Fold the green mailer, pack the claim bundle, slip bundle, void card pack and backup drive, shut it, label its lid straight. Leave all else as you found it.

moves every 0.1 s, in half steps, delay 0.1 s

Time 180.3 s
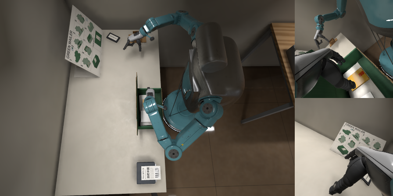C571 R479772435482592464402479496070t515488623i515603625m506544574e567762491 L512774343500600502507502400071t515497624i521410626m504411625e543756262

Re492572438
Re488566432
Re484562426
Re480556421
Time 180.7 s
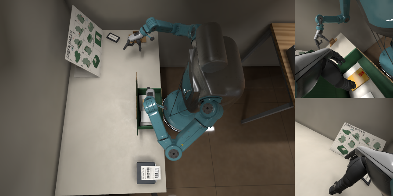C571 R479772435482592464402479496070t515488623i515603624m506544574e565776476 L512774343500600502507502400071t515497624i521410626m504411625e543756262

Re484538438
hold
hold
hold
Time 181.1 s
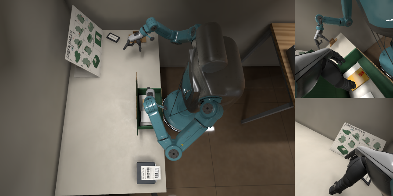C571 R479772435482592465402479496070t515488623i515603624m506544574e563781468 L512774343500600502507502400071t515497624i521410626m504411625e543756262

hold
hold
R475504527514484504500t500507502i500497501
R449510555528468509500t500512503i500494502m500500499
R438514568534462511500t500505502i500497501m499500500
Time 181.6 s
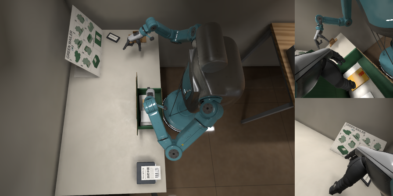C571 R475773439482594470403478487066t515491624i515602625m506544574e560777473 L512774343500600502507502400071t515497624i521410626m504411625e543756262

R440514568534462513500t500504501i500498501m499500500
R440512566534462513500t500506501i500495501m500500498
R440514566534464513500t500513501i500489502m501500497e458462513
R440514566534464513500t500515501i500486502m501500497
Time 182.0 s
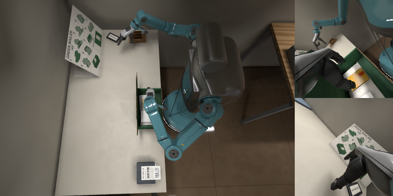C571 R462776454480597489414477455055t515500626i515596627m506544573e552768479 L512774343500600502507502400071t515497624i521410626m504411625e543756262

R440514566534462513500t500493498i500505498m500500502
R442514568534462513500i500510498
R442516566536462513500t500487498
R442524566536462513500
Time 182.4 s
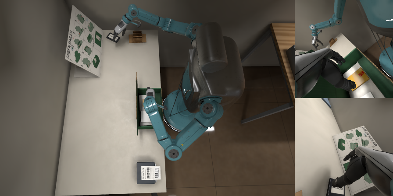C571 R447779471471595508435487425059t515497624i515598626m506544574e541758479 L512774343500600502507502400071t515497624i521410626m504411625e543756262

R446534563532466511500
R461560547524476509500
R477576527516484506500
R490556512
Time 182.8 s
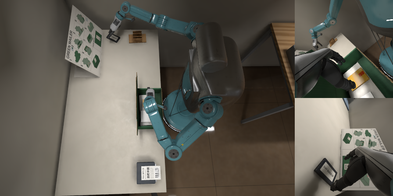C571 R439789481463591517451496413062t515495624i515599626m506544574e532751474 L512774343500600502507502400071t515497624i521410626m504411625e543756262

hold
R500502500502500500500
hold
R500506500
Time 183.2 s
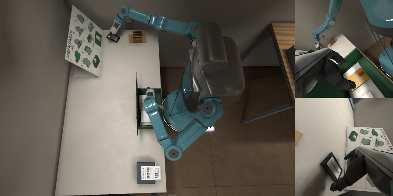C571 R438793482462591518453498412062t515495624i515599626m506544574e531751473 L512774343500600502507502400071t515497624i521410626m504411625e543756262

R498520500
R498536498
R498536498
R500528500
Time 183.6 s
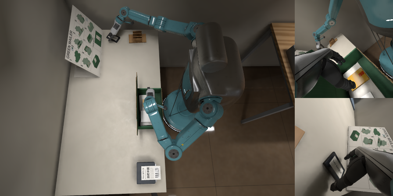C571 R438798482462591518453498412062t515495624i515599626m506544574e531752472 L512774343500600502507502400071t515497624i521410626m504411625e543756262

R500514500
hold
hold
Rt502501501
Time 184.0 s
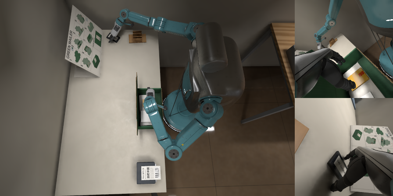C571 R438801482462591519452498412062t514494624i515599626m506544574e530752471 L512774343500600502507502400071t515497624i521410626m504411625e543756262

Rt502505501i500498500
R500502502t501506501i500496500
R500498502t501505500
Rt501505500i500497500
Rt501504500i500497500
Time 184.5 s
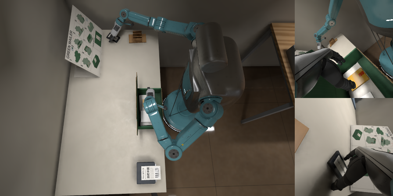C571 R438800482462591519453498412054t514500624i515593626m506544574e530752471 L512774343500600502507502400071t515497624i521410626m504411625e543756262

Rt501505500i500497500
Rt501505500i500497499
Rt501505500i500497500
Rt501505500i500496500
Rt501505500i500495500
Rt501506500
Ri500496500
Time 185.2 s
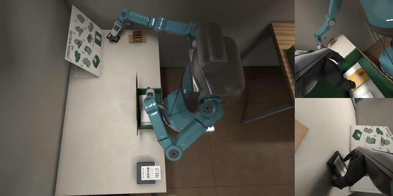C571 R438800482462591519453498412043t514507624i515585625m506544574e530752471 L512774343500600502507502400071t515497624i521410626m504411625e543756262

Rt501505500i500495500
Rt501505500i500495500
Rt501505500i500495500
Rt501505500i500495500
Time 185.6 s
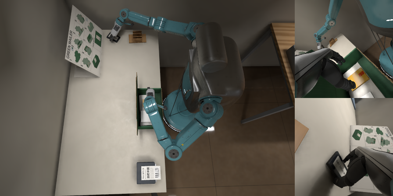C571 R438800482462591519453498412037t514510624i515580625m506544574e530752471 L512774343500600502507502400071t515497624i521410626m504411625e543756262

Rt501501500i500499500
Rt501507500i500494499m500500499
Rt502513500i501488499m500500497
Rt502520498i501482497
R500500500t503521498i502481497m500500497
Rt503524497i502479496m500500497
Rm500500497
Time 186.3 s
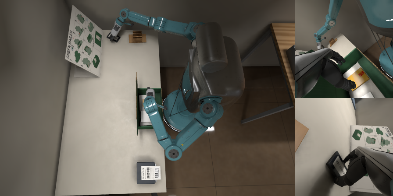C571 R438800482462591519453498412035t514511624i515579625m506544570e530752471 L512774343500600502507502400071t515497624i521410626m504411625e543756262

Ri502478496m500500497
Rm500500497
hold
Rm500500497
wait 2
Rm500501498
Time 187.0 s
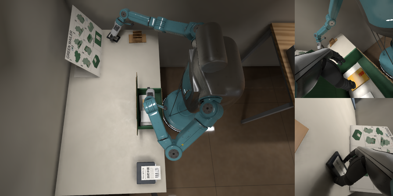C571 R438800482462591519453498412035t514512625i516578625m506544564e530752471 L512774343500600502507502400071t515497624i521410626m504411625e543756262

R500500498
hold
hold
hold
R500472500
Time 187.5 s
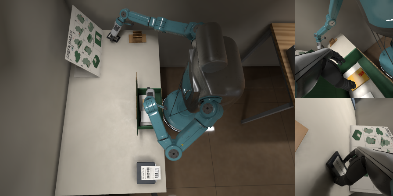C571 R438800482462591519453498412035t514512625i516578625m506545563e530752471 L512774343500600502507502400071t515497624i521410626m504411625e543756262

R500442500
R500414500
R504400496
R519404480500492500500
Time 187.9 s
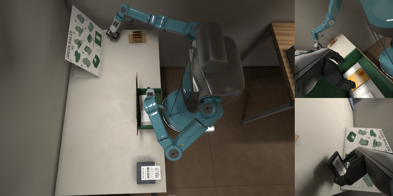C571 R438784481462591519453498412035t515512625i516578625m506545563e531749475 L512774343500600502507502400071t515497624i521410626m504411625e543756262

R535422461500482500500
R554454441500472500500
R568482428500466500500
R574498420498462498500
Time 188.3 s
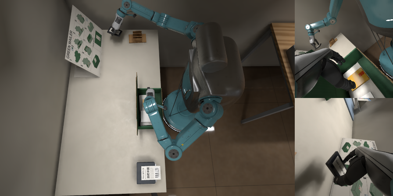C571 R451772467458590511472499404035t515512625i516578625m506545563e538753479 L512774343500600502507502400071t515497624i521410626m504411625e543756262

R576500420498462498500t501523496
R574500420498462498500
R570500426498464500500
R543500453498476500500
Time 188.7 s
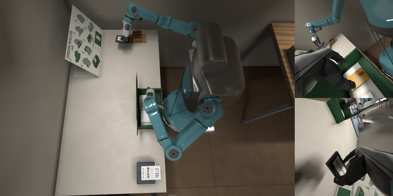C571 R465772451457590500498499400035t515512624i516579625m506545563e545759481 L512774343500600502507502400071t515497624i521410626m504411625e543756262

hold
hold
R500500500
B499501500
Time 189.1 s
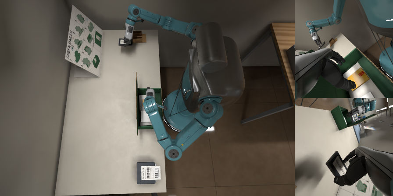C571 R466772450457590498500498400035t515512624i516579625m506545563e545759481 L512774343500600502507502400071t515497624i521410626m504411625e543756262

B494506500
B486514500
B476524500
B467532501
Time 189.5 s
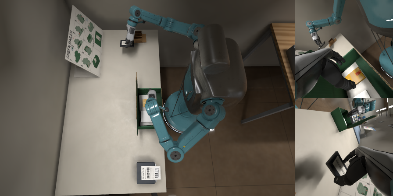C571 R474772443458591498500498400035t515512624i516579625m506545563e551759475 L520775336500600501507501400071t515497624i521410626m504411625e549756256

B461538501
B459540500
B459540500
B461538501
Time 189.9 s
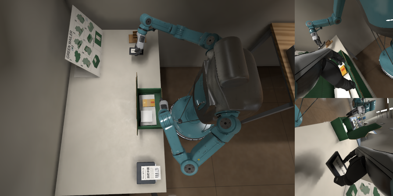C571 R491772427458591498500498400035t515512624i516579625m506545563e570759458 L537774320500600502507502400071t515497624i521410626m504411625e568756239

B466533501
B474525500
B483516500
B493507500
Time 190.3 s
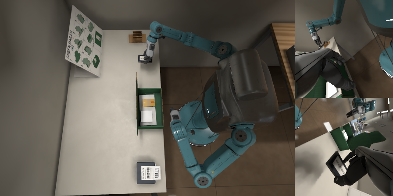C571 R504772415457590498500498400035t515512624i516579625m506545563e582759447 L550774308500600502507502400071t515497624i521410626m504411625e581756227

hold
Rt500523496
hold
hold
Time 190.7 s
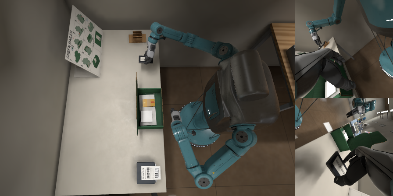C571 R503772416458591498500498400035t513512624i516579625m506545563e582759446 L550774309500600502507502400071t515497624i521410626m504411625e581756227

hold
hold
R505502460 L501494458504492500500
R512504418 L505488416506482502500
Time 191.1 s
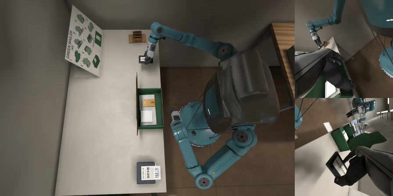C571 R504772413458591498500498400035t513512624i516579625m506545563e582760446 L549774306500600503509503400071t515497624i521410626m504411625e583755224

R515502398 L507486398508480502500
R515504402 L507486400508480502500
R513504406 L505486400508480500500
R513504404 L505486400508480500500
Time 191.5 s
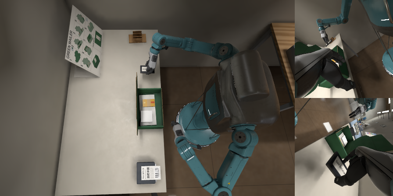C571 R507773389458591499500498400035t513512624i516579625m506545563e580765439 L551770281497600509526510404071t515497624i521410626m504411625e604745208

R513502406 L505486402508480500500
R513504410 L507488410506480502500
R513504410 L504492442504488502500
R513504406t503522497e478516445 L499496476500496500500
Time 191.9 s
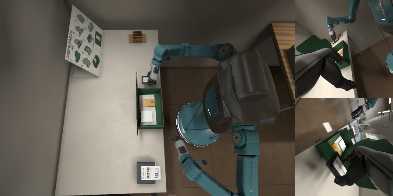C571 R510774369458591499500498400035t513512624i516579625m506545563e575768430 L552768266494599513536514408071t515497624i521410626m504411625e621721200

R511506404e478516439
R513504404
R515502404
R515504406
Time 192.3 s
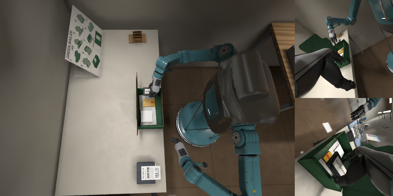C571 R513775348458591499500498400035t514512624i516579625m506545563e570770417 L552768266495599513537514408071t515497624i521410626m504411625e621721200

R510502436
R503500474
R500500498
hold
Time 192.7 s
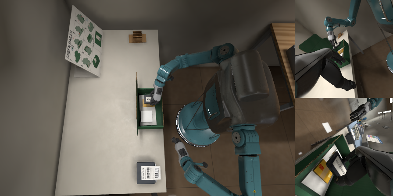C571 R513775342458591498500498400035t514512624i516579625m506545563e569770412 L552768266495599513537514408071t515497624i521410626m504411625e621721200

hold
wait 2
R498500502
hold
hold
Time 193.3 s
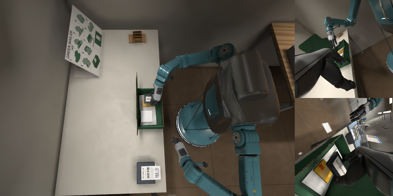C571 R513775343458591498500498400035t514512624i516579625m506545563e569770412 L552768266495599513537514408071t515497624i521410626m504411625e621721200

hold
R492528502
R482556503
R482566505
R486558504
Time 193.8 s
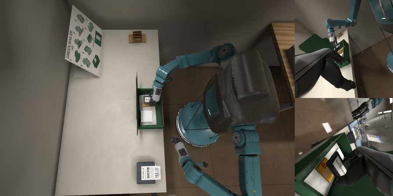C571 R510785343458591498500498400035t514512624i516579625m506545563e572773413 L552768266495599513537514408071t515497624i521410626m504411625e621721200

R492548502
R498540500
R500524500
hold
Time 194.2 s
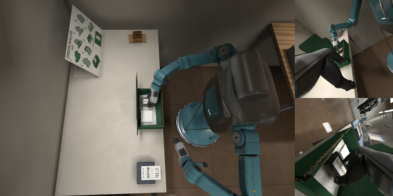C571 R509793343458591498500498400035t514512624i516579625m506545563e575776413 L552768266495599513537514408071t515497624i521410626m504411625e621721200

hold
Rt501517498i501483498
R500498500t500506500i500494500
R500494500t500499500i500501500
R500488500t500499500
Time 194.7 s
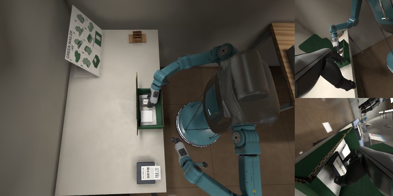C571 R509793343458591498500498400036t514511624i515580626m506545563e574775413 L552768266495599513537514408071t515497624i521410626m504411625e621721200

R502468500t500498500i500501500
R504444500t500498500i500502500e482486491
R510422500t500495500i500506500m500500502
R516414498t501492500i500510500m500499506
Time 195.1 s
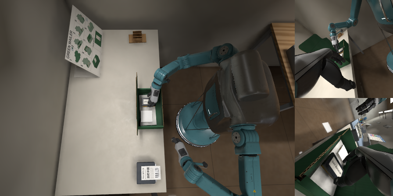C571 R510784343457590498500498400040t514509624i515582626m506545563e571772412 L552768266495599513537514408071t515497624i521410626m504411625e621721200

R512442500m500498507
Rm500499507
Rt501499500m500500505
Rm500500504
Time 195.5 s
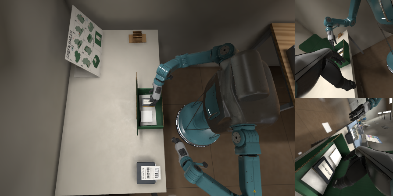C571 R512774344458591498500498400051t515501625i515591626m506543571e568770412 L552768266495599513537514408071t515497624i521410626m504411625e621721200

hold
Rt500499500i501503500m500500505
Rt500495500i502507500m499503520
Rt500490500i504509500m498523542
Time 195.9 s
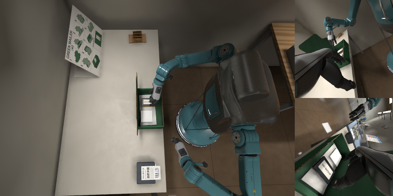C571 R512775344458591498500498400054t515500625i516595626m506543581e568770412 L552768266495599513537514408071t515497624i521410626m504411625e621721200

Rt500488499i505510499m498555545
Ri504507498m499553528
Rm500536508
Rm500518500
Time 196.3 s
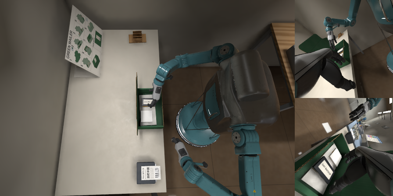C571 R512775344458591498500498400096t515489623i521602625m504597626e568770412 L552768266495599513537514408071t515497624i521410626m504411625e621721200

hold
hold
hold
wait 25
R497472532480506491500t500509501i500498500m500495500 L464478509516496502500t500495500i500503500m500504500
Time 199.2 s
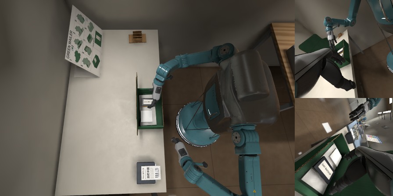C571 R512775344458591498500498400096t515488623i521601626m504606625e568770412 L552768266495599513537514408071t515497624i521410626m504411625e621721200

R494444564460510483500t500515501i500492500m500489500 L425456518534492505500
R492436578453512481500t500515501i500492500m500488500 L407448521540492505500i500503500m500503500e439606526
R494436576451512481500t500512500m500488500 L409450521540492505500t500497500i500501500
R496436576451512479500t500506500i500493499m500489500 L411450521540490505500t500493500i500504500m500503500
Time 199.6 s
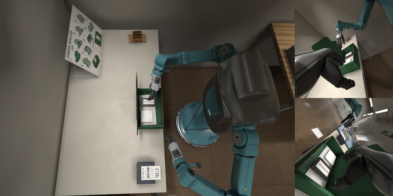C571 R511764355467591476491472405075t516503624i521592626m504595625e573771421 L536759270491593535540535416063t516492624i521413626m504414625e609742205

R492436574453512479500t500504500i500501500m500499500 L409450521540490505500t499500500i500499500m500501500
R484438570453512481500t500511500i500496500m500498500 L409450523538492507500i500500499m500499500
R474440561453510481500t500501500i500498500m500497500 L413450527538492507500i500499500
R459440549453510481500i500499499 L417448534536492507500t500502500m500499500
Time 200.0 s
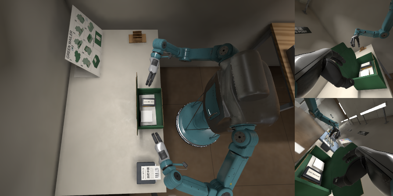C571 R509749370477581446477442422062t515512625i521589626m504589625e575771425 L517748276485579560543560432061t515491625i521414625m504415625e594752215

R441438534453512481500i500498499 L417448536534492507500
R427442522454512483500 L417448538534492505500
R426448512460510485500i500498500 L425452538530492505500
R452468505476506491500t500499500 L453470525518494505500
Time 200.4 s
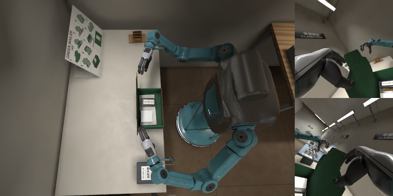C571 R496736376482561423463423448062t515509624i521586625m504586625e567765420 L499736284479561577543576452062t515492625i521414626m504414625e579755228

R482488501
L500498500
hold
hold
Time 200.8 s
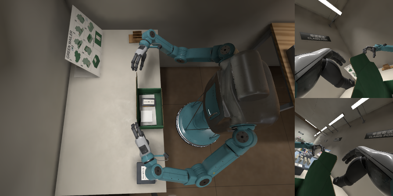C571 R492733376482556419460421454062t515508624i521586625m504586625e566764419 L495733287477556579543579456062t515492625i521414626m504414625e578755229

hold
R501506462 L499506536e496502506
R500512424498500502500 L496512574500502502500e489510520
R501516408 L495514592
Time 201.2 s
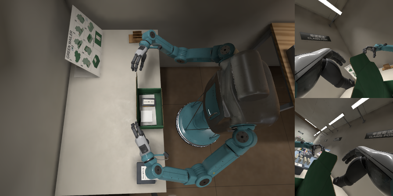C571 R492734370482556419460421454062t515508624i521586625m504586625e566766415 L495734292477556579543579456062t515492625i521414626m504414625e577756231

R503514412500498504500e503516466 L495516588502502504500
R504512438498492516500e503508480 L500514564502508516500i500502500
R507510466495486528500e500502492 L505510536503514526500
R506508486495482532500e496496498 L506508516503518532500
